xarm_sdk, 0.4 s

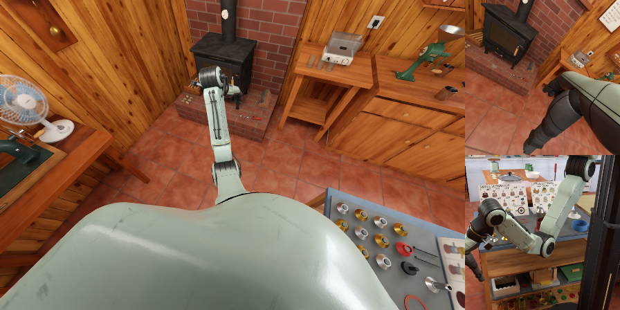R 612 368 282, 0 0 -100, 100 0 0, 115, tips 19 -13 148, 27 125 149, 5 126 150, -16 126 145. Base. Camera 89 35 829, 45 26 -85, 50 -87 0
arm.set_servo_cartesian([612.4, 368.3, 281.7, -180.0, 0.0, 90.0])
arm.set_gripper_position(850)
arm.move_thumb(19.4, -12.8, 147.6)
arm.move_index(27.3, 125.1, 149.1)
arm.move_middle(5.1, 125.7, 149.9)
arm.move_ring(-16.2, 126.1, 145.5)
base.move(0.0, 0.0, 0.0)

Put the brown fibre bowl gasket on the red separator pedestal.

arm.set_servo_cartesian([613.0, 367.6, 281.5, -180.0, 0.0, 90.0])
base.move(-0.5, 0.0, -10.8)
